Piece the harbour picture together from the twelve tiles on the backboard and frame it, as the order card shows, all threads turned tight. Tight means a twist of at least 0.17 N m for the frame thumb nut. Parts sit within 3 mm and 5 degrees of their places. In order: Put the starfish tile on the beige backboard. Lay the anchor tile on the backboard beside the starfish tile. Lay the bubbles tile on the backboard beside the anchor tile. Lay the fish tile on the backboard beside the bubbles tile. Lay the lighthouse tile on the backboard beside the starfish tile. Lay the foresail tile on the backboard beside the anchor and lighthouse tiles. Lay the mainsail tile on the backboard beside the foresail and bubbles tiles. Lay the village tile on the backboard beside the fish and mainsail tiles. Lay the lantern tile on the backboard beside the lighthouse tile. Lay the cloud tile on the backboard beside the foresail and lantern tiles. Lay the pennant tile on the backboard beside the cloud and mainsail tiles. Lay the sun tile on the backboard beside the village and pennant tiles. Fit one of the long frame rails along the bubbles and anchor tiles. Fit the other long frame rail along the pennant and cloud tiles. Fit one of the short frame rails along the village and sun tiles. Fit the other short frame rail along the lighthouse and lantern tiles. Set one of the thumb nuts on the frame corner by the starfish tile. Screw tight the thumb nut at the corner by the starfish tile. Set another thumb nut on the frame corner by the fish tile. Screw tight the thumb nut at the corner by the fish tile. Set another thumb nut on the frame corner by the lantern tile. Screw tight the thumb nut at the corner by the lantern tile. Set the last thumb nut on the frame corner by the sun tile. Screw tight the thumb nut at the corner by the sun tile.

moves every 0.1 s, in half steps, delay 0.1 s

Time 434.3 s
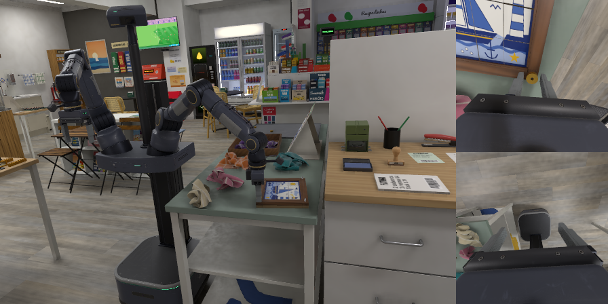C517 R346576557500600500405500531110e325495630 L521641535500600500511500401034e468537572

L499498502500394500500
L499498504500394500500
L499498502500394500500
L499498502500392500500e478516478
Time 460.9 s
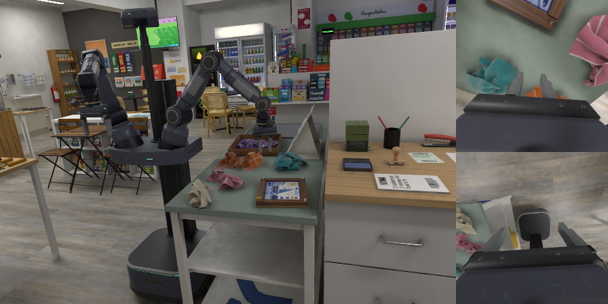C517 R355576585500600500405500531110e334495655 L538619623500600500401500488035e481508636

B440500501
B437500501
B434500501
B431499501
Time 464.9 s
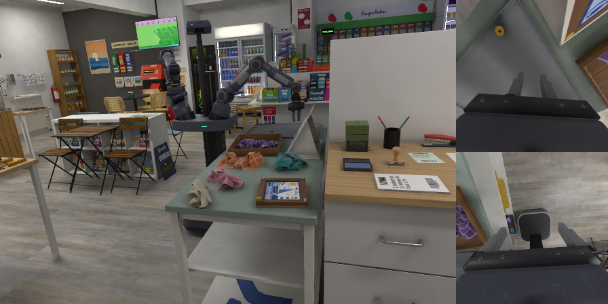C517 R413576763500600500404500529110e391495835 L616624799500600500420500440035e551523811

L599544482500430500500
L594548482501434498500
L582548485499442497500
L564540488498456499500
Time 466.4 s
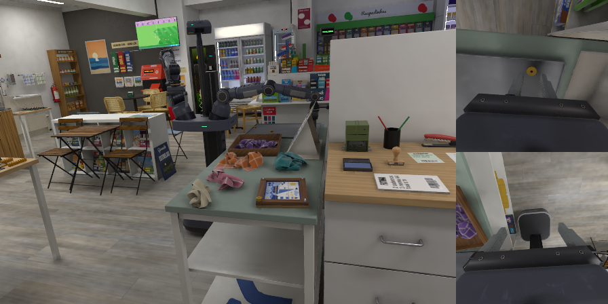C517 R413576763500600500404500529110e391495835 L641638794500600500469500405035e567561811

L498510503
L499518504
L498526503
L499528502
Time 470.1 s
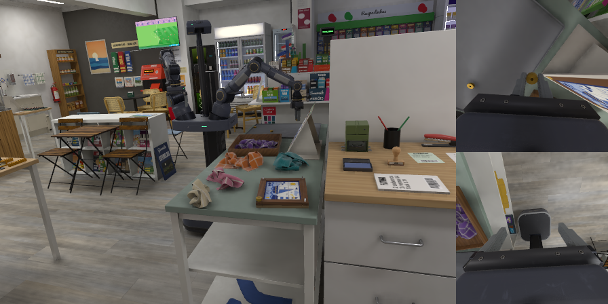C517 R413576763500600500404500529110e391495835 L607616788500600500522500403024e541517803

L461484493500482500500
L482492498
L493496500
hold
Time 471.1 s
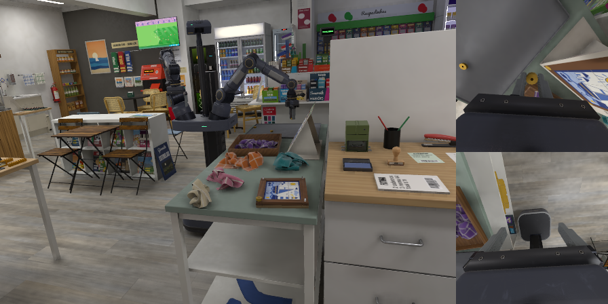C517 R413575762500600500404500529110e391495833 L601614785500600500530500405024e537514802

B532500499
B539500499
B545500499
B552500500
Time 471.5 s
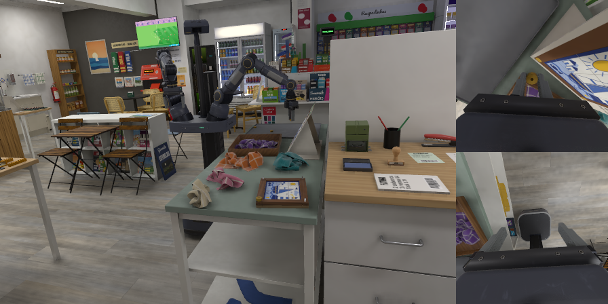C517 R409576749500600500404500530110e387495822 L598614773500600500530500405024e533514790

B556500499
B561500499
B565500499
B569501499
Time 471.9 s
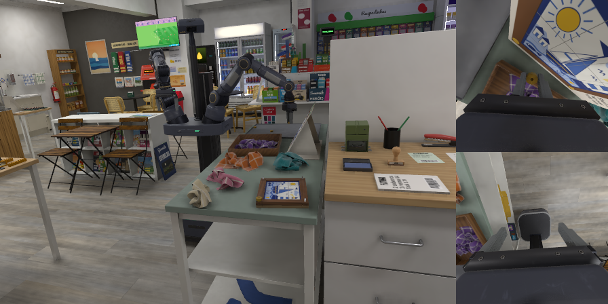C517 R400576724500600500405500530110e378495792 L589614747500600500530500404024e524514761

B572501499
B574500499
B574500499
B574500499
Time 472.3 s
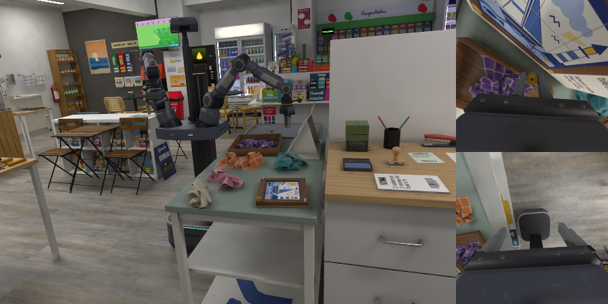C517 R391576694500600500405500530110e369495763 L580615717500600500529500404024e515514731

B572500499
B571500499
B570500499
B566500499
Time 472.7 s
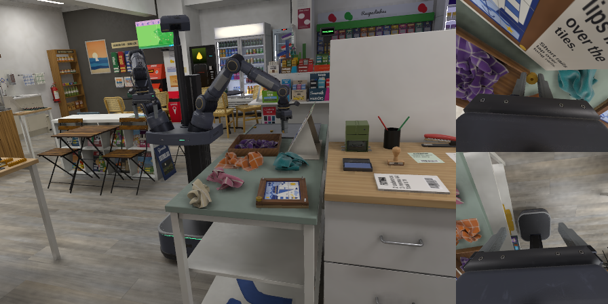C517 R382576666500600500405500530110e360495735 L571614687500600500529500404024e505514702

B562500499
B557500499
B551500500
L499498504499498502500 B546500500
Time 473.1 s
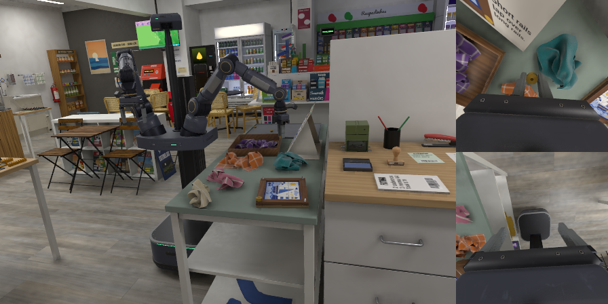C517 R374576644500600500405500531110e354495717 L564615665500600500529500404024e499514683

B539500499
L499498504500500500500 B533500499
B525500500
B518500500
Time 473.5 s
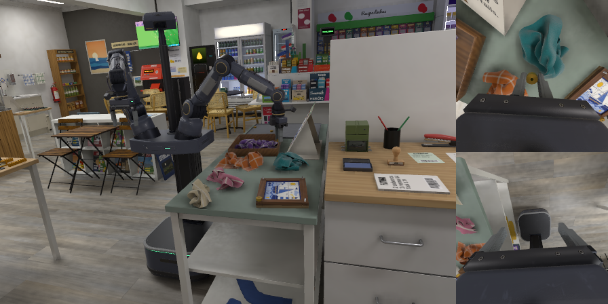C517 R369576627500600500405500531110e348495700 L558615648500600500529500404024e494514667

B509500500
hold
hold
hold
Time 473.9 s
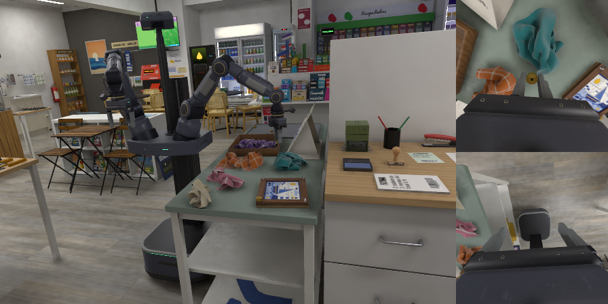C517 R368576623500600500405500531110e347495696 L557614644500600500529500404024e493514662

hold
hold
hold
hold
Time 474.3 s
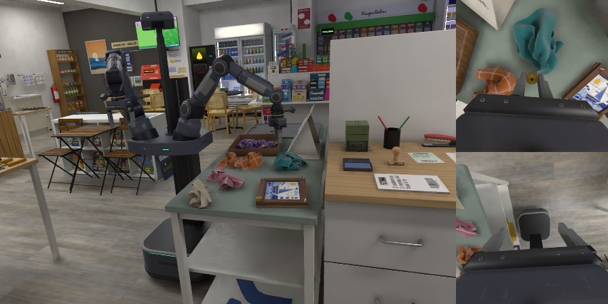C517 R368576623500600500405500531110e347495695 L557615644500600500529500404024e493514662

L495498497500496500500
L492498487500488500500
L480500465500470500500
L468502440500452500500
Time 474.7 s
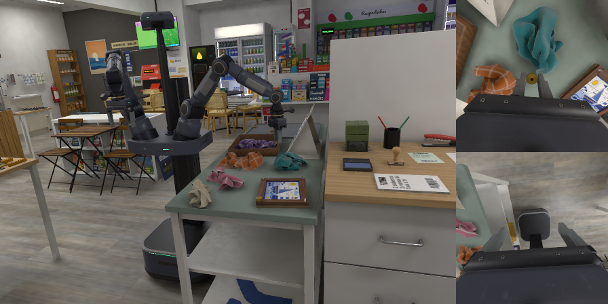C517 R368576623500600500405500531110e347495695 L555615640500600500539500408024e492514660

L455508417500434500500
L446516401500420500500
L445522395500416500500
L443530392498412499500
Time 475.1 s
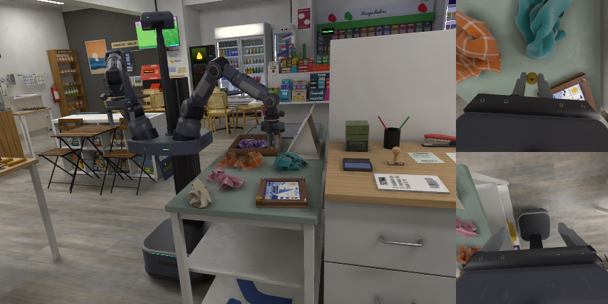C517 R368576623500600500405500531110e347495695 L545618620499600501581501441024e485518649

L445536395498412499500
L445542395500414500500
L453540408500424500500
L460536427500438500500
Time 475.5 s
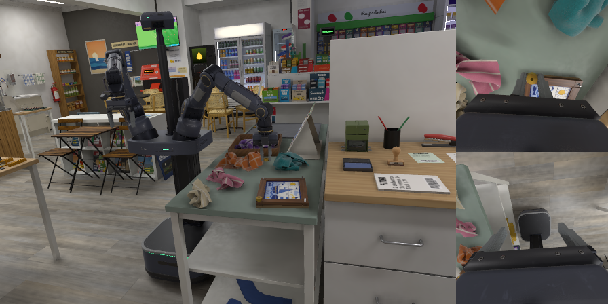C517 R368576623500600500405500531110e347495695 L535626601500600501600501491024e479525639

L476522457498460499500
L487512477498478499500
L496502492
hold
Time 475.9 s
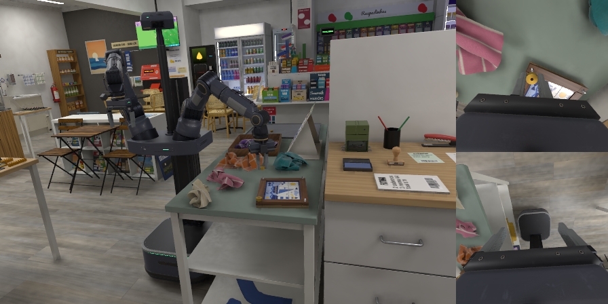C517 R368576623500600500405500531110e347495696 L530631592500600500599500517024e475533631

hold
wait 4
L499500504
L501502503
L501508503
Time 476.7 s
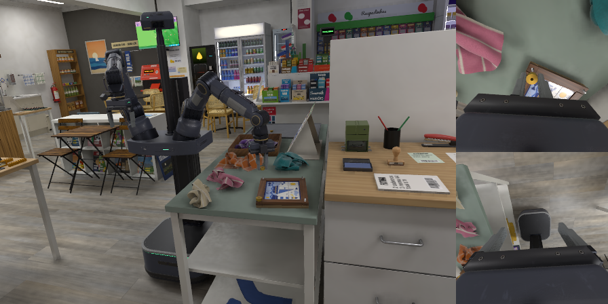C517 R368576623500600500405500531110e347495696 L531631592500600500599500517024e475533631

L499516502
L499522502
L499526502
L499524502
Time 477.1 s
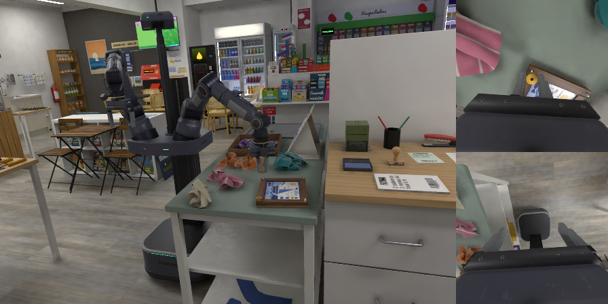C517 R368576623500600500405500531110e347495696 L531635592500600500599500517024e476535631

L499520502
L499514502
L498512503
L499510504
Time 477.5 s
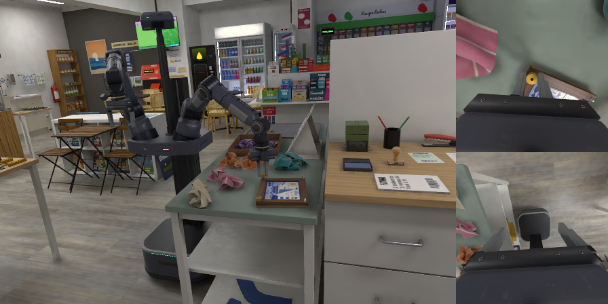C517 R368576623500600500405500531110e347495696 L531640591500600500599500517024e476538629

L499508504
L499504502
L499502502
hold
hold
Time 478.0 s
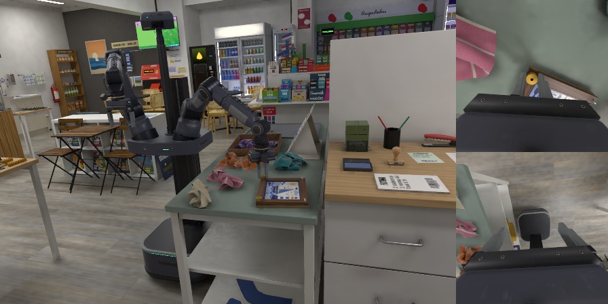C517 R368576623500600500405500531110e347495696 L531641592500600500599500517024e477539629

L499502502500522500500
L499502502500546500500
L499502502500574500500
L499502502500596500500
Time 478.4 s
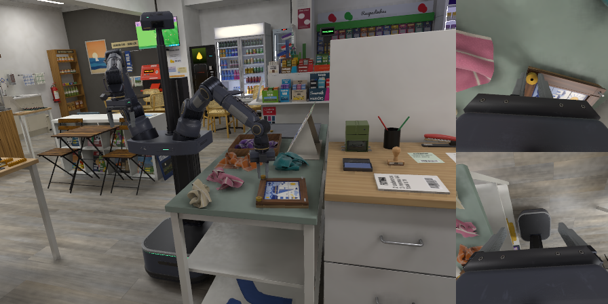C517 R368576623500600500405500531110e347495695 L531641592500600500599500486024e479538630

L498502503500606500500
L498502503499610502500
L498502503499610502500
L498502503500608500500
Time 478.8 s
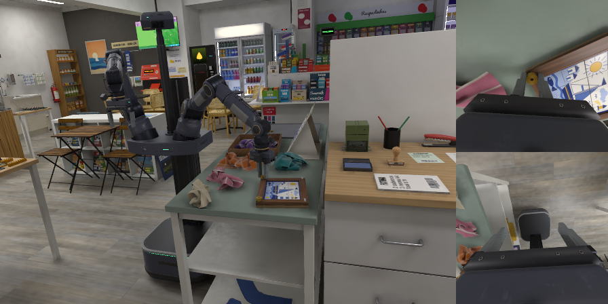C517 R368576623500600500405500531110e347495695 L531641592500600500569500428024e482537633

L498502503500610500500
L498502503500608500500
L497502505500610500500
L497502505500610500500
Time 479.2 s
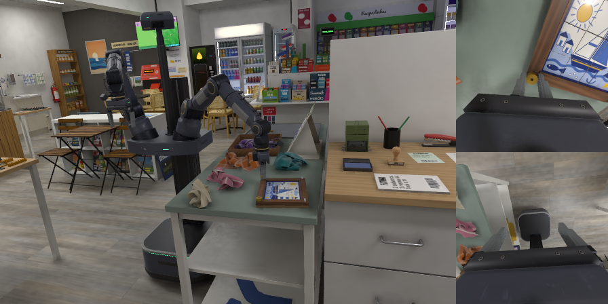C517 R368576623500600500405500531110e347495695 L531641591500600500498500400024e486536636

L497502505500610500500
L497502505499610502500
L497502505500610500500
L497502505500608500500
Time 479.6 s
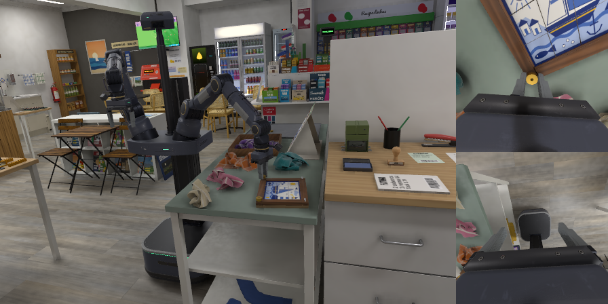C517 R368576623500600500405500531110e347495696 L531641591500600499421500439024e491535640

L497502505502608501500
L498502506502608501500
L498502506500608500500
L498500506500608500500
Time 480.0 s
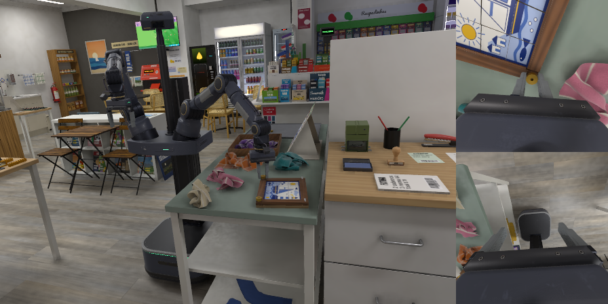C517 R368576623500600500405500531110e347495696 L531641591500600500401500512024e496535644

L498500506500610500500
L498500506500610500500
L498500506500610500500
L500500507500610500500
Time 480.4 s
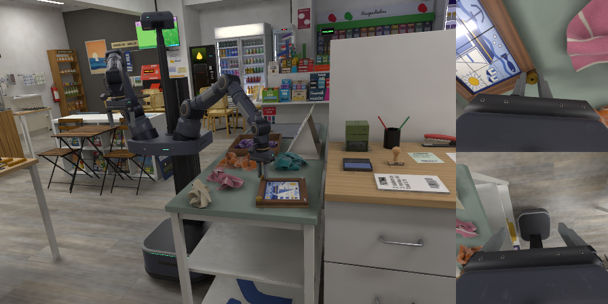C517 R368576623500600500405500531110e347495696 L531641591500600500431500572023e499536646

L501500506500610500500
L501500506501608498500
L501500506499610497500
L499500504500604500500
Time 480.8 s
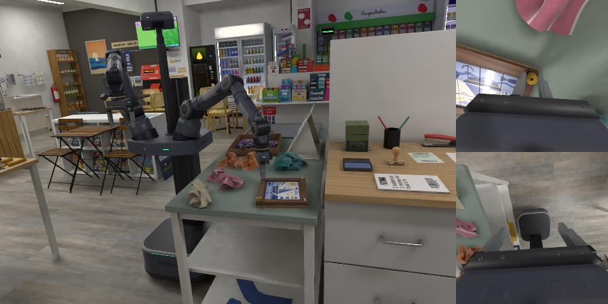C517 R368576623500600500405500531110e347495696 L531641591500600500512500599023e503537650

L499500504500588500500
L499500504500562500500
L501500503500534500500
hold
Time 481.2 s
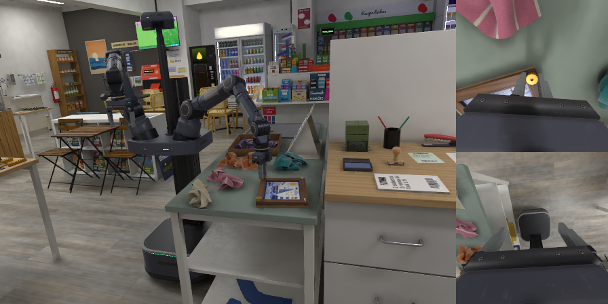C517 R368576623500600500405500531110e347495695 L531641592500600500557500582023e505539652

hold
hold
L501500503500500500510
hold
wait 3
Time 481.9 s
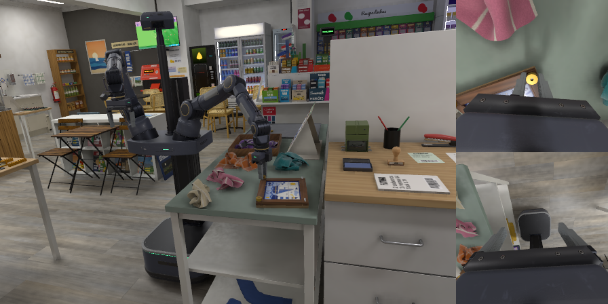C517 R368576623500600500405500531110e347495695 L531641592500600500558500581027e505539652

hold
hold
L497496501
L498498499498488499500
L498498499500466500500
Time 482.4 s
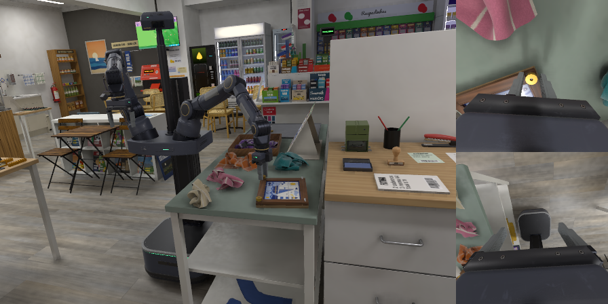C517 R368576623500600500405500531110e347495695 L531642592500600500558500582033e505539652

L499498502500440500500
L498498503500414500500
L498498503500398500500
L499498502500396500500
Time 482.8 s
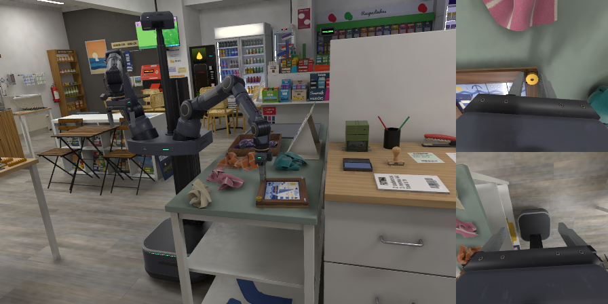C517 R368576623500600500405500531110e347495695 L531642591500600500511500599033e503538649

L499498502500392500500
L499496502500392500500
L499496502500390500500
L501498503500392500500
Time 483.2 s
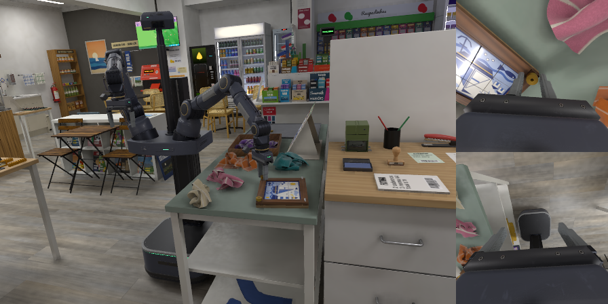C517 R368576623500600500405500531110e347495695 L531642591500600500446500584033e500537647

L499498504500394500500
L498498503500392500500
L499498502500394500500
L499498502502392501500
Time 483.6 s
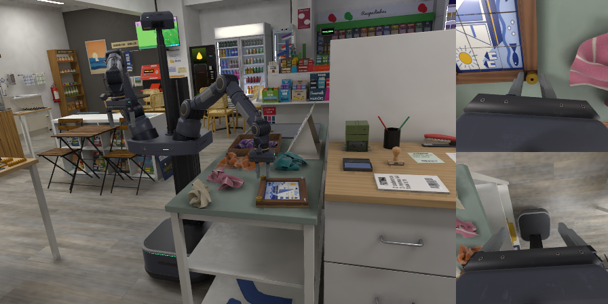C517 R368576623500600500405500531110e347495696 L531642591500600499401500511033e495535643

L499498502502392501500
L499498502500392500500
L499498502500394500500
L498496503500394500500
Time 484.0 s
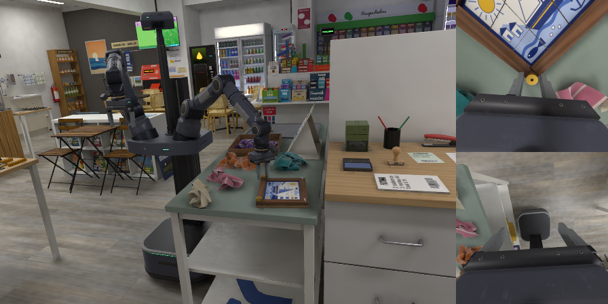C517 R368576623500600500405500531110e347495696 L531642591500600500416500445033e492535640

L498496503500394500500
L499498502500392500500
L499498502500392500500
L499498502500392500500
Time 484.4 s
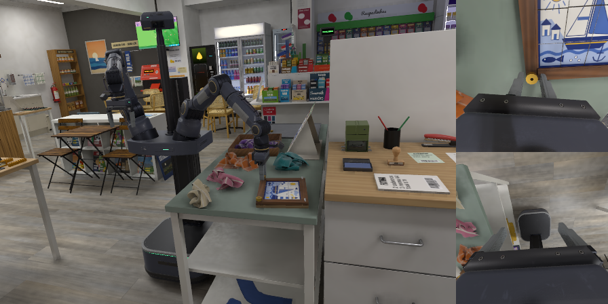C517 R368576623500600500405500531110e347495696 L531642591500600500479500402033e487536637

L498498503500392500500
L498498503500394500500
L499498502500392500500
L499498502500390500500
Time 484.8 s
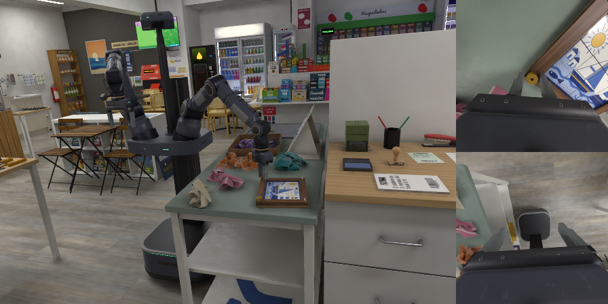C517 R368576623500600500405500531110e347495696 L531642591500600500562500422033e482537633

L499498502500404500500
L501496503500426500500
L499498502500454500500
L498498503500478500500
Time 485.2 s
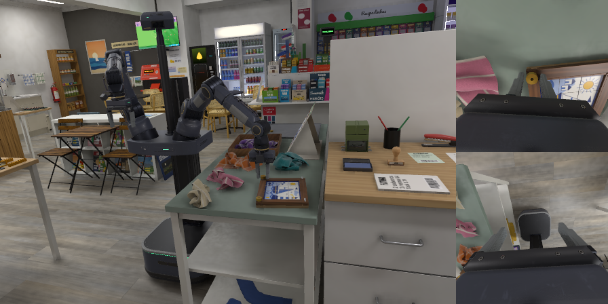C517 R368576623500600500405500531110e347495696 L531642591500600500595500469033e479538631

hold
hold
hold
L499498502500502500483
hold
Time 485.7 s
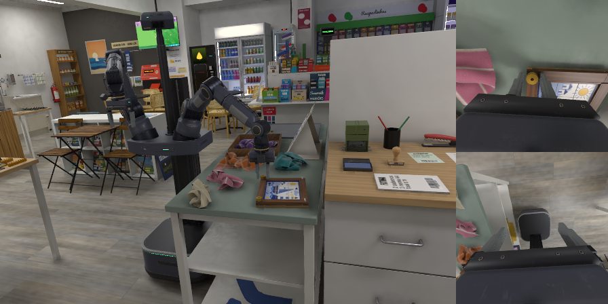C517 R368576623500600500405500531110e347495696 L531642591500600500598500478033e479538630

L499498502500500500500
hold
hold
hold
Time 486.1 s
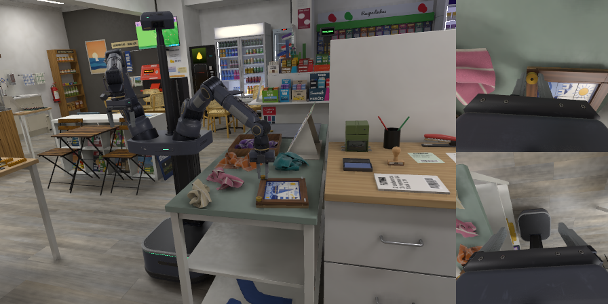C517 R368576623500600500405500531110e347495696 L531642591500600500598500478023e479539630

L499498502500512500500
L499498502500534500500
L499498502500560500500
L499498502500586500500
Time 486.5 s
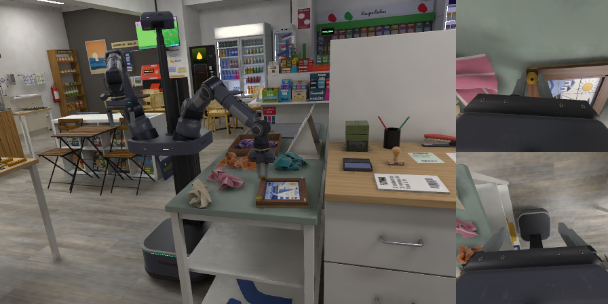C517 R368576623500600500405500531110e347495696 L531642591500600500590500456023e480538631

L501498503500602500500
L501498503500610500500
L501498503500608500500
L501498503499608502500
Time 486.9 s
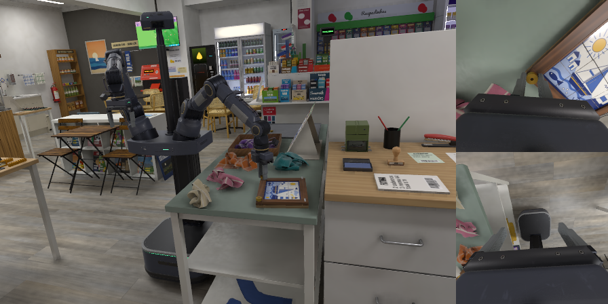C517 R368576623500600500405500531110e347495695 L531642591500600500542500409023e483537633

L499498502499608502500
L499498502498608499500
L499498502498608499500
L500496500500608500500
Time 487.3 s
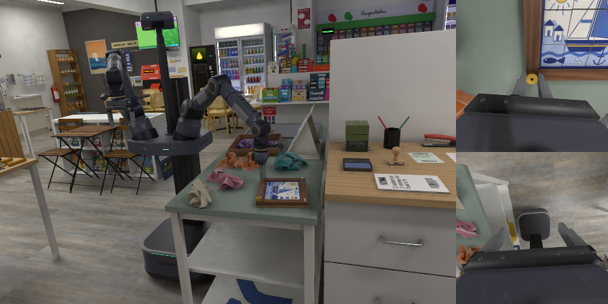C517 R368576623500600500405500531110e347495695 L531642591500600500456500410023e489535638

L500496500500610500500
L500496500497610501500
L500496500497608501500
L500496500498610499500
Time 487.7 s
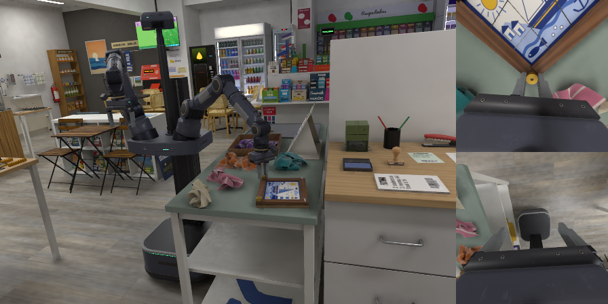C517 R368576623500600500405500531110e347495695 L531642592500600500409500459023e492535640

L500496500498610499500
L499496502500608500500
L499496502500610500500
L497496501499610502500
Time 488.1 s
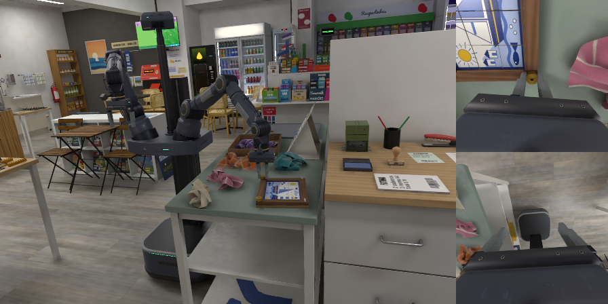C517 R368576623500600500405500531110e347495695 L531642592500600501411500546023e497536645

L497496501499610502500
L497496501497608501500
L499496502498610499500
L499496502500610500500
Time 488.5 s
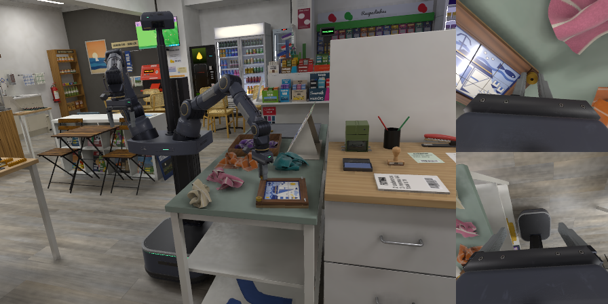C517 R368576623500600500405500531110e347495695 L531642591500600500461500592023e500537647

L499496502500610500500
L499496502499608502500
L499496502499596502500
L499496502498578499500
